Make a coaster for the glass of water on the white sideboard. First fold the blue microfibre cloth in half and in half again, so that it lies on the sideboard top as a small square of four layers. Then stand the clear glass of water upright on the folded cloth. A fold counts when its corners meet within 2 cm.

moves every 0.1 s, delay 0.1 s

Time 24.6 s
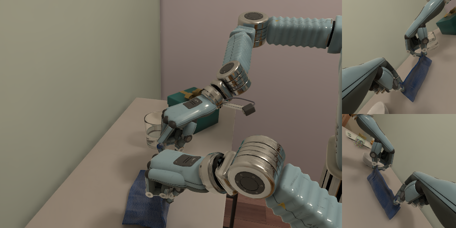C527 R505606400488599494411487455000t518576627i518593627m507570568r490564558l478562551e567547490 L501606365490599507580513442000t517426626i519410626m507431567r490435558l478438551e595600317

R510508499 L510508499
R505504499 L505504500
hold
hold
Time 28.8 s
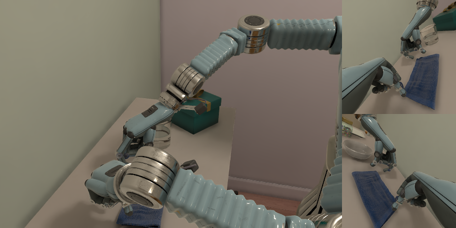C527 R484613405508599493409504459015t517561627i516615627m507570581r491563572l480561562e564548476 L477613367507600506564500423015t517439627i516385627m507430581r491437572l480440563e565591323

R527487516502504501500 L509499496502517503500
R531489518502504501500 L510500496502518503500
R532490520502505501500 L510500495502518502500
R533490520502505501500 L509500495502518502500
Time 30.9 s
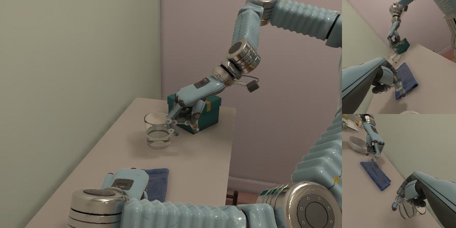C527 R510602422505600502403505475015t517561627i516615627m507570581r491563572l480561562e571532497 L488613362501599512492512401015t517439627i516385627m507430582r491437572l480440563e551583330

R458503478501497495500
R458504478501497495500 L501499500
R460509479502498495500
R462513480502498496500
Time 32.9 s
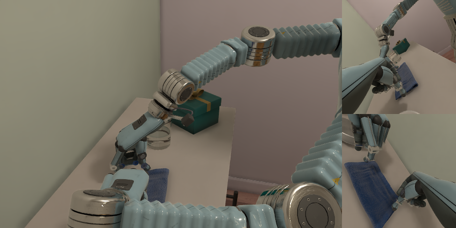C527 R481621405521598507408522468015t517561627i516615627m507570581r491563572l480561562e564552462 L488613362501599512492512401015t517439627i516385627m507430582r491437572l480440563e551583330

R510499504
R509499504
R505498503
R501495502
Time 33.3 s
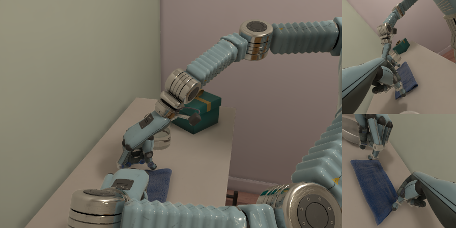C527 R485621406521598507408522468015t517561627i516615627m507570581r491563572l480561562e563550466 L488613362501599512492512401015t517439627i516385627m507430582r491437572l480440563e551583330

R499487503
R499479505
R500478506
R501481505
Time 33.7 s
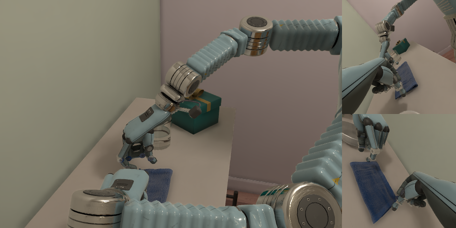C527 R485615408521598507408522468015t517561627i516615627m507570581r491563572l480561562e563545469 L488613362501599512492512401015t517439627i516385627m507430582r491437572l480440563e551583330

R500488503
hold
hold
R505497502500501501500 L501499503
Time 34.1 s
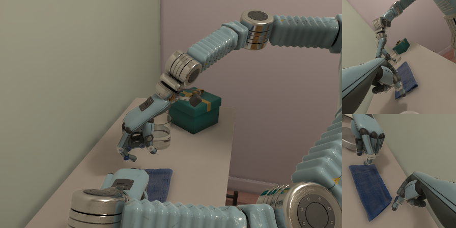C527 R484611409521598507408522468015t517561627i516615627m507570581r491563572l480561562e564543470 L488613362501599512492512401015t517439627i516385627m507430582r491437572l480440563e551583330

R512493504500501502500 L501499505
R521487507499502503500 L502498509
R529484509498502505500 L503498514e503502498
R536485512498502506500 L504498521498500500500e503504499
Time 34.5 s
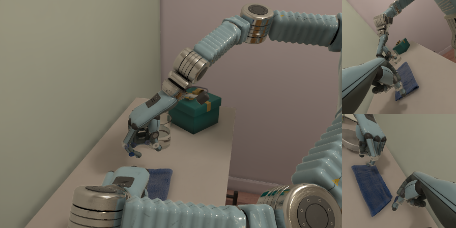C527 R489608410518598506407519470015t517561627i516615627m507570581r491563572l480561562e564538476 L488613364501599512492512401015t517439627i516385627m507430582r491437572l480440563e551584330

R540486514498503506500e513483537 L504498528496501500500
R542489516498503506500 L505499539495501501500
R543491517498503506500 L506500546493502501500
R544493517499503506500 L506501550491502501500
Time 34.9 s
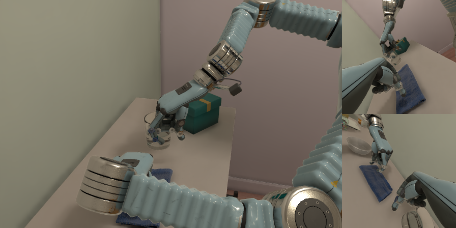C527 R508601417506600502404506474015t517561627i516615627m507570581r491563572l480561562e571530495 L490613379501600505490505401015t517439627i516385627m507430582r491437572l480440563e551587333

R543494517499503506500 L506501551491502502500
R539494516498503506500 L506500549492502502500
R535494513499502505500 L505500545493502501500
R526496510500502503500 L504500533495502501500
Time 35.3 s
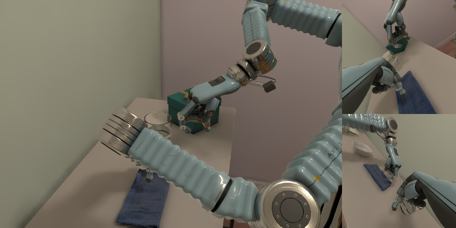C527 R523599424497600499403496478015t517561627i516615627m507570581r491563572l480561562e575530504 L492613398499600492487492401015t517439627i516385627m507430582r491437572l480440563e547588338

R516498506500501501500 L503500521497501501500
R508499502500500500500 L501500510
L500500503500500500500
hold
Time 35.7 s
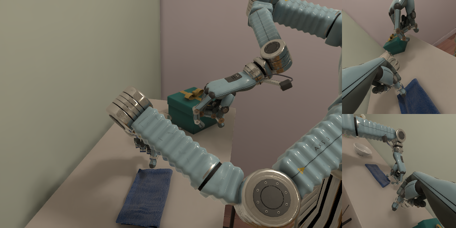C527 R531597427493600498402493479015t517561627i516615627m507570581r491563572l480561562e578530507 L493613408498599486486486402015t517439627i516385627m507430582r491437572l480440563e543588344

hold
L501505499
L500510499
L500514499
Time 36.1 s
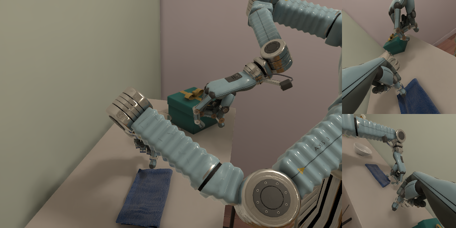C527 R531597427493600499402493479015t517561627i516615627m507570581r491563572l480561562e578530507 L493615407498599486485486402015t517439627i516385627m507430582r491437572l480440563e544589344

L500516500500501500500
L500514500
L500511499
L501508500
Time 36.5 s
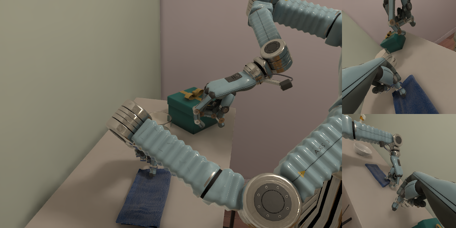C527 R531597427493600499402493479015t517561627i516615627m507570581r491563572l480561562e578530507 L493621407498599487485486402015t517439627i516385627m507430582r491437572l480440563e545591344

L501506500
L500503500
L500502500
Lt499498499
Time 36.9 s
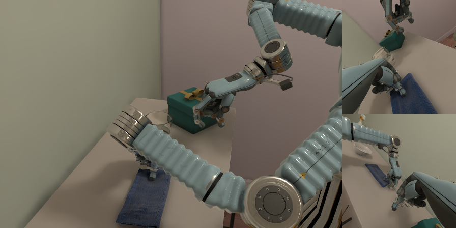C527 R531597427493600499402493479015t517561627i516615627m507570581r491563572l480561562e578530507 L493623407498599487485487402015t517439627i516385627m507430582r491437572l480440563e546592344

Lt499496499i500505500
Lt499495499
R500500500 Lt499495499i500505500
Lt499495500i500505501
Lt499495502i500505501
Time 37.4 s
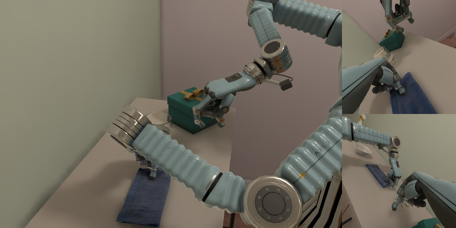C527 R531597427493600499402493479015t517561627i516615627m507570581r491563572l480561562e578530507 L493623408498599487485487402008t517435627i516389627m507430581r491437572l480440563e546592344

Lt499495500i500505500
Lt499494499i501505500
Li501505500
Li501505500
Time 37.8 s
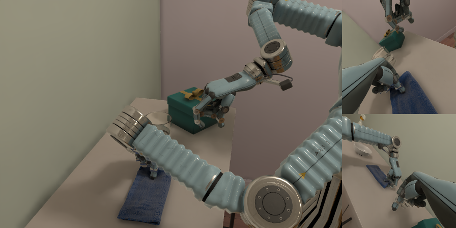C527 R531597427493600499402493479015t517561627i516615627m507570581r491563572l480561562e578530507 L493623407498599487485486402001t517430627i516393627m507431582r491437572l480440563e546592344

Li500505500
Li500505500
Lt498493499i500505500
Li500505500
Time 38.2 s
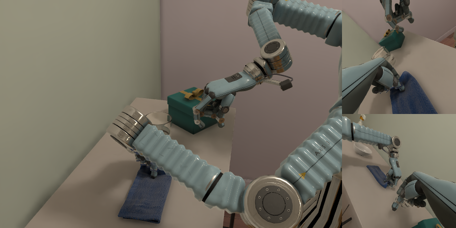C527 R531597427493600499402493479015t517561627i516615627m507570581r491563572l480561562e578530507 L493623407498599486485486402000t518425627i517397628m507433582r491437572l480440563e546592344

Lt498496500
Lt498506501
Li501506500
Lt499492498i501505499m500500499l500500499
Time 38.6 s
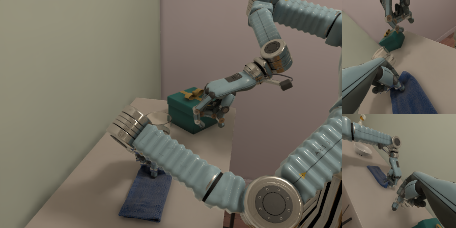C527 R531597427493600499402493479015t517561627i516615627m507570581r491563572l480561562e578530507 L493623407498599486485486402000t518426628i517397628m507431582r491437572l480440563e546592344

Lt500483495i502511497m500500496r500500497l501500497
Lt500478492i503518494m501501496r500501496l501500496
Lt500480492i503520493m501501496
L501500500m501501496r500500496l501500496
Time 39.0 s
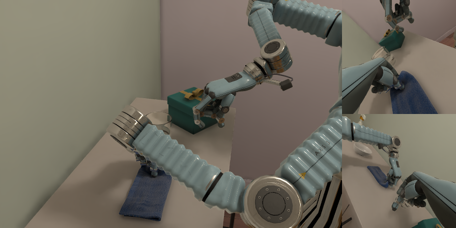C527 R531597427493600499402493479015t517561627i516615627m507570581r491563572l480561562e578530507 L492623407498599486485486402000t518420626i518400627m507430581r491437569l480440560e546592344

L500495498r500500496
L499489495t500481491i504522493m500501496r500500496l501500497
L499481491r499500496l500500497
L499477489r499500496l500500497
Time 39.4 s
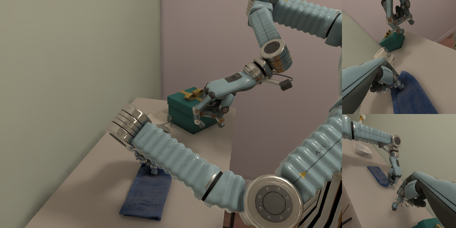C527 R531598427493600499402493479015t517561627i516615627m507570581r491563572l480561562e578530507 L492620406498599486485486402000t518419626i517400627m507431580r491438564l480440556e545590343

L499479491m501501496r499500496l500500497
L499485493l500499497
L499492496m501501496r500499498
Lr500498498l500499498
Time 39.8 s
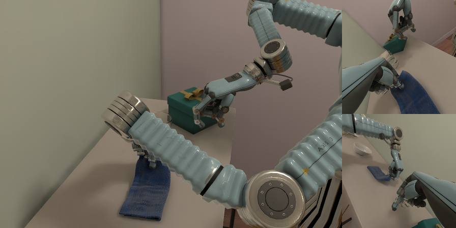C527 R531597427493600499402493479015t517561627i516615627m507570581r491563572l480561562e578530507 L492613402498599486485486402000t518419626i517400627m506432581r490438560l479439553e544587341

Ll500499499
Lr499498499
Lr499498499
L500498497501500500500
L499496492503500500500
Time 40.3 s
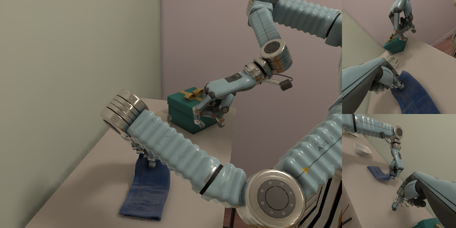C527 R531597427493600499402493479015t517561627i516615627m507570581r491563572l480561562e578530507 L492612402498599486485486402000t518419626i517400627m506432581r490436558l478438551e544586341

L498493486505499499500
L497492480507499499500
L497493475509499499500
L496495473511500498500
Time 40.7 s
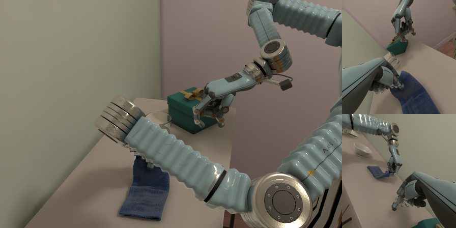C527 R531597427493600499402493479015t517561627i516615627m507570581r491563572l480561562e578530507 L491609395499600496486496401000t518419626i517400627m506432581r490435558l478437551e547586337

L496498474511500498500
L496501477509500498500
L497502483506500499500t500481492
L498502490504500499500
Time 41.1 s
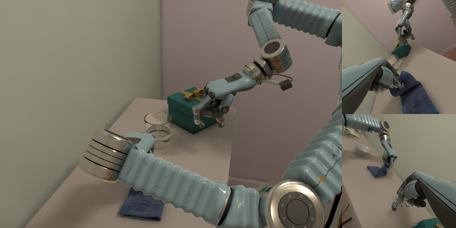C527 R531597427493600499402493479015t517561627i516615627m507570581r491563572l480561562e578530507 L489609386501599511486511402000t518418625i517400628m506432581r490435558l478437551e548587336

L500501495
Lm500501496
Lt500480491i504524492m500501496
hold
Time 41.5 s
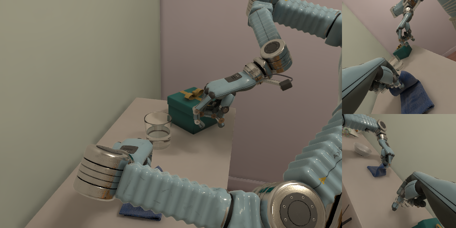C527 R531597427493600499402493479015t517561627i516615627m507570581r491563572l480561562e578530507 L489609383502599514486515402000t518418626i517400628m507431579r490435558l478437551e549587335

hold
L500500500m501501496
hold
L499501496501501500500
L498504492503501500500
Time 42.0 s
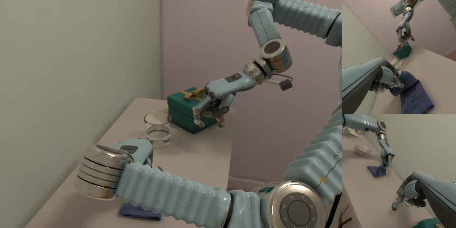C527 R531597427493600499402493479015t517561627i516615627m507570581r491563572l480561562e578530507 L489609383502599514486514402000t519418625i519399628m507430579r490435558l478437551e548586336

L497507488504501500500
L496510485505502499500
L496512486504502499500
L498513489503501499500
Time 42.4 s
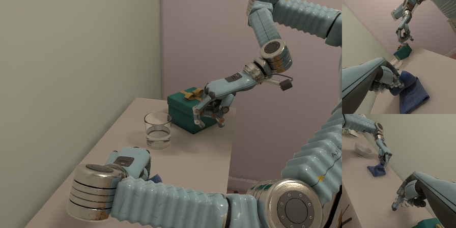C527 R531597427493600499402493479015t517561627i516615627m507570581r491563572l480561562e578530507 L487612378503598520484521403000t519418625i519399628m507430579r490435558l478437551e547586337

L499510492502500500500
L499507495
L500503498500500500500
hold
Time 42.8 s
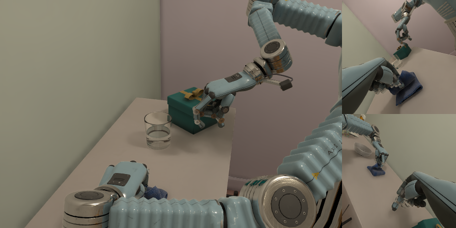C527 R531597427493600499402493479015t517561627i516615627m507570581r491563572l480561562e578530507 L486617374504597524484524404000t519418625i519399628m507430579r490435558l478437551e546585338

hold
L501496503
L501492505
L502487509
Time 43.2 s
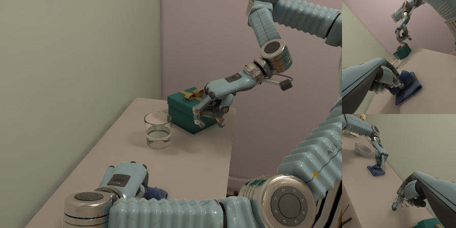C527 R531598427493600499402493479015t517561627i516615627m507570581r491563572l480561562e578530507 L487616375504597524484524404000t519418625i519399628m507430579r490435558l478437551e546585338

L503484512
L504487514
L504492513
L502501505
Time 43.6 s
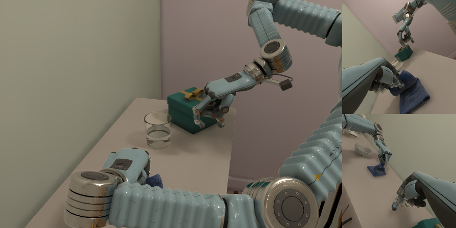C527 R531597427493600499402493479015t517561627i516615627m507570581r491563572l480561562e578530507 L487611380504597523484524404000t519418625i519399628m507430579r490435558l478437551e547586337

L499508496
L498513492501500500500
L498514492501500500500
L499512494501500500500
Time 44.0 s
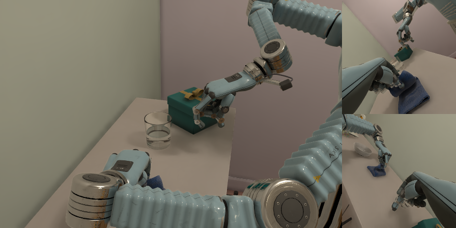C527 R531597427493600499402493479015t517561627i516615627m507570581r491563572l480561562e578530507 L487614379504597525484525404000t519418625i519399628m507430579r490435558l478437551e547587338

L500508497
L500504499
hold
L501500500
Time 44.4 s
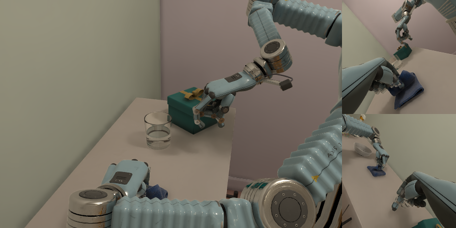C527 R531597427493600499402493479015t517561627i516615627m507570581r491563572l480561562e578530507 L487618378504597525484526405000t519418625i519399628m507430579r490435558l478437551e546587339

hold
hold
L500499500t499482492i502524491m500501497
L500499499t499490496i501515495r500500502l501500502
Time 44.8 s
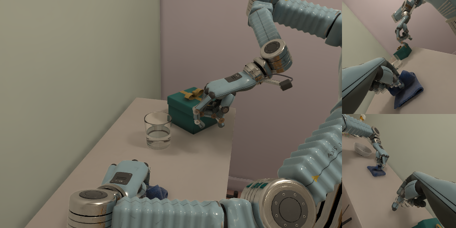C527 R531597427493600499402493479015t517561627i516615627m507570581r491563572l480561562e578530507 L487618377504597525484526405000t519418625i520399628m507430579r490435558l478437551e546587339

L500499497t498506501i498499498m500501501r500500505l501501504
L500500495498500500500t498515502i497487499m500500502r501503510l502502510
L499499494496500501500t498516502i496485499m501499502r500501510l501501505
L499498493496500501500t497518500i497486499
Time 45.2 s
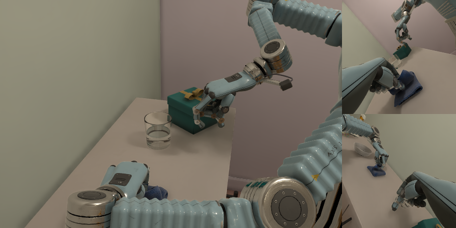C527 R531598427493600499402493479015t517561627i516615627m507570581r491563572l480561562e578530507 L487618375504597523484523404002t518429627i518389628m506431581r491438567l479439559e546586338

L498498490496500501500t498509500i498495500r500499504l501500502
L498498488495500501500l501501504
L498498486495500501500t500499499i500502501r500500502
L498498484496500501500t501495498i501501500l501500502
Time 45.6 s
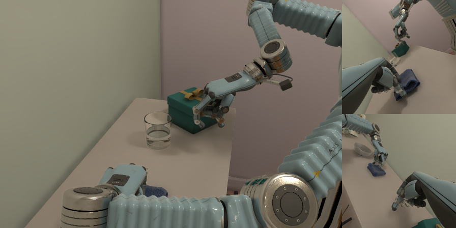C527 R531597427493600499402493479015t517561627i516615627m507570581r491563572l480561562e578530507 L486617370502599516484516403017t516440628i516384628m507429582r491437571l479440562e545583337

L497498483496500501500t500497499
L497496484495500500500
L498492486495500500500
L499486490495500501500e499485492
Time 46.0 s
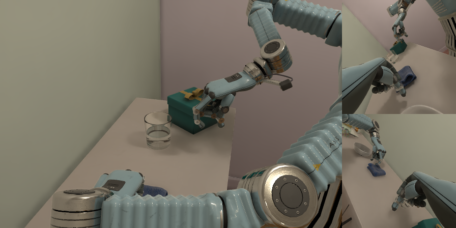C527 R531598427493600499402493479015t517561627i516615627m507570581r491563572l480561562e578530507 L484615362502600509484510402015t517439627i517384627m507429582r491437572l479440563e544578336

L500480496494500502500e503484487
L501477501494500501500e503485489
L501484502
L500494501499500500500
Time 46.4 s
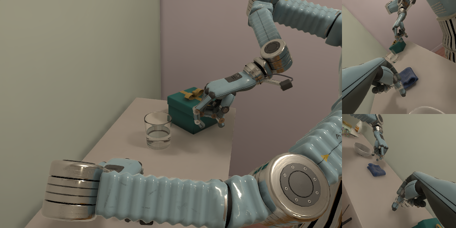C527 R531597427493600499402493479015t517561627i516615627m507570581r491563572l480561562e578530507 L484607361501600502484502401015t517439627i517384627m507429582r491437572l479440563e545572332

hold
hold
R495499503500502501500 L502494498500498500500
R489498507500504501500 L504489495500496500500
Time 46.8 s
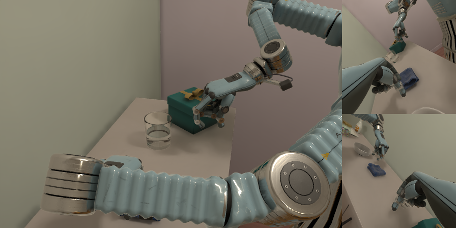C527 R530597427493600499402493480015t517561627i516615627m507570581r491563572l480561562e578530507 L484606361501600502485502401015t517439627i517384627m507429582r491437572l479440563e545572331

R480496511500506502500 L511485490500492500500
R472494516500509503500 L519484485500488500500
R467493518500511503500 L530488481500487500500
R463493520500512503500 L538492479500486500500
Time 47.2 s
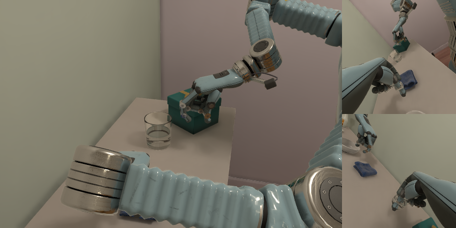C527 R520596432490600499401490491015t517561627i516615627m507570581r491563572l480561562e578530507 L490601356500600501498501400015t517439627i517384627m507429582r491437572l479440563e553572323

R461495521500512504500 L542495478500485500500
R462497521500512504500 L543496478500486499500
R464498520500512504500 L540497478500487499500
R468499518500511503500 L536497480500488499500
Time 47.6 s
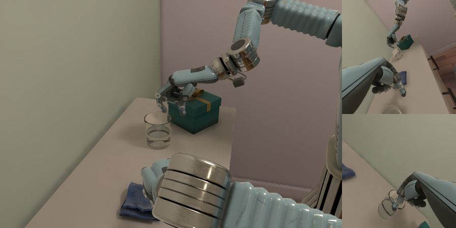C527 R501594442485599502402485511015t517561627i516615627m507570581r491563572l480561562e575532504 L511598345499600500523500403015t517439627i517384627m507429582r491437572l479440563e584578308

R477500513500508502500 L527498485500491499500
R485500508501505502500 L517499491500494499500
R493501504 L508501496
R498500501 L503501499
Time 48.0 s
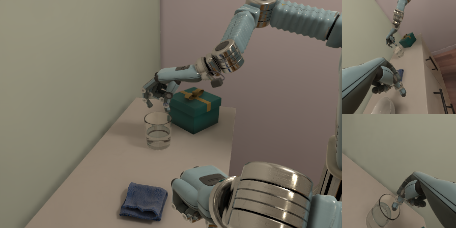C527 R493594446484599504403483519015t517561627i516615627m507570581r491563572l480561562e573533502 L519597341499600500533500406015t517439627i517384627m507429582r491437572l479440563e594581306

hold
hold
R501500500
hold
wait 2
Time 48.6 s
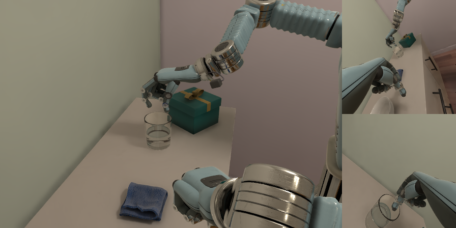C527 R493594446483599504403483519015t517561627i516615627m507570581r491563572l480561562e573534502 L519597341500600500532500405015t517439627i517384627m507429582r491437572l479440563e595581306

hold
Rt499500500i500502501m500499501
Rt499491501i501512502m500502507r500500505l501500502
Rt499481502i504526502m499519533r499508526l502500520
Rt499471501i506529500m498562547r497546551l499520547
Rt500471498i506527498m499573536r496580545l494564551
R500500499i505516497m501556513r498581522l490592520
